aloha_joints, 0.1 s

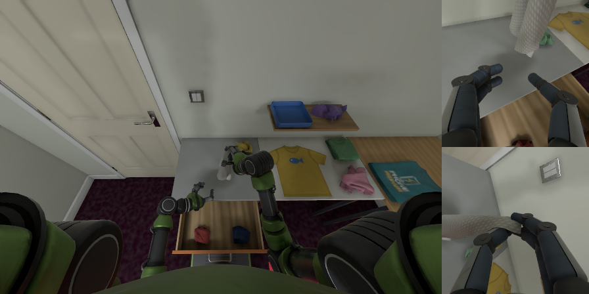R joints -20 -7 138 13 -104 14, 495 -39 1149, 84 35 -41, 48 -13 87, 0, tips 0 1 143, 12 1 146, -12 -3 144. L joints 2 -32 118 64 -76 26, 375 76 956, 71 -40 -57, -48 -87 1, 43, tips 0 30 145, 12 -29 147, -12 -29 147. Torso joints 743. Base. Head 0 55. Camera 103 0 1738, 57 0 -82, 0 -100 0
[0.034, -0.566, 2.060, 1.125, -1.329, 0.459, 0.34, 0.000, 0.030, 0.145, 0.012, -0.029, 0.147, -0.012, -0.029, 0.147, -0.347, -0.122, 2.402, 0.225, -1.807, 0.248, 0.00, 0.000, 0.001, 0.143, 0.012, 0.001, 0.146, -0.012, -0.003, 0.144, 0.743, 0.000, 0.000, 0.000, -0.001, 0.959]

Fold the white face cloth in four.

[0.034, -0.565, 2.060, 1.125, -1.329, 0.459, 0.34, 0.000, 0.031, 0.145, 0.012, -0.029, 0.147, -0.012, -0.029, 0.147, -0.357, -0.100, 2.396, 0.258, -1.832, 0.386, 0.00, 0.000, 0.025, 0.126, 0.012, -0.022, 0.132, -0.012, -0.021, 0.132, 0.743, 0.000, 0.000, 0.000, -0.002, 0.959]
